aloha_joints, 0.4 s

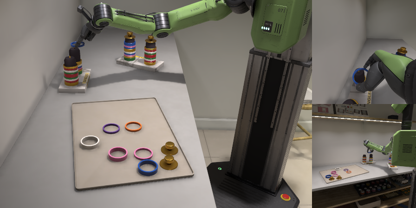R joints 28 59 73 -106 128, 414 -718 981, 30 -50 -82, -84 -54 2, 36, tips 15 11 124, 15 81 126, 6 43 71, -10 40 63. Torso joints 657. Base. Camera 1401 349 1450, -74 -49 -47, -57 82 5
[0.488, 1.024, 1.274, -1.843, 2.230, 0.38, 0.015, 0.011, 0.124, 0.015, 0.081, 0.126, 0.006, 0.043, 0.071, -0.010, 0.040, 0.063, 0.657, 0.000, 0.000, 0.000]

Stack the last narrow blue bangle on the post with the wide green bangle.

[0.533, 1.038, 1.160, -1.772, 2.224, 0.35, 0.015, 0.013, 0.124, 0.015, 0.079, 0.126, 0.006, 0.043, 0.071, -0.010, 0.040, 0.063, 0.657, 0.000, 0.000, 0.000]
